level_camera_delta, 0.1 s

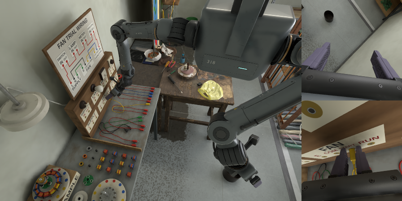R -358 940 846, -74 66 -8, 21 35 91, 21. L 322 653 205, 52 85 2, 39 -22 -89, 94. Camera 1040, -3 76 65, 100 4 0

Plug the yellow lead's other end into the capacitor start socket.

R502500500500500500506 L500500500500500500500
